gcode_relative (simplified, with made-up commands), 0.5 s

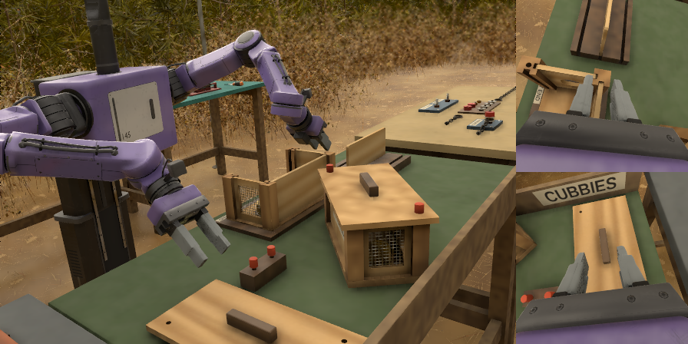R 586 -388 152, 73 -17 -67, -23 -97 1, 46. L 570 249 171, 17 70 -69, 97 -23 1, 30. Base. Camera 1010 -995 528, -44 84 -31, 89 44 -8

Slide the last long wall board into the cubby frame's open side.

T2 G91 G1 X26.2 Y116.3 Z5.6 A-0.2 B0.1 C0.0 S32.6
